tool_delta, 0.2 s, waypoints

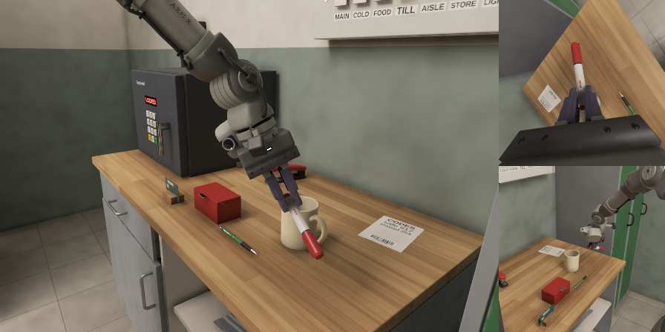R 74 251 545, 43 90 -7, -90 41 -15, 15. Camera 398, 0 32 95, 100 -1 0

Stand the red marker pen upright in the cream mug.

R466453454496467548485
